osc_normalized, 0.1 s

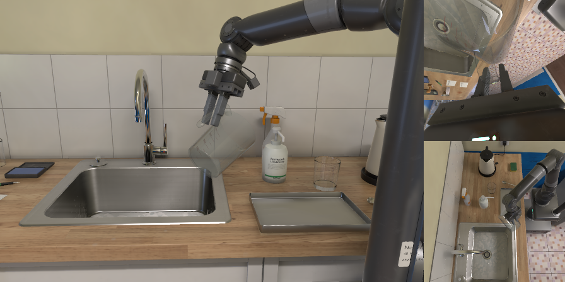R 397 346 258, -28 31 -91, -74 -67 0, 22. Camera -421 383 434, 96 -5 -27, -5 -100 1

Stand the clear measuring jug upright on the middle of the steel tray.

[-0.029, -0.081, -0.060, -0.075, -0.073, -0.007, 0.98]
